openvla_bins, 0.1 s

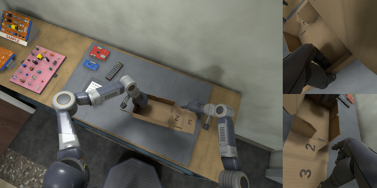R 288 110 1055, 0 38 92, -80 -56 23, 72, tips 15 -12 123, 15 105 124, 7 44 74, -10 40 66, -22 39 60. L -26 67 1096, -26 26 93, -89 -44 -13, 4, tips 13 -33 124, 17 -52 124, 2 -52 123, -10 -43 56, -22 -42 51. Base. Camera 1949, 0 -38 -93

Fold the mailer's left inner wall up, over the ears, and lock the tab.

120 134 127 128 128 129 192 128 128 128 128 128 128 128 128 128 128 128 128 128 128 128 128 128 128 128 128 128 0 128 128 128 128 128 128 128 128 128 128 128 128 128 128 128 128 128 128
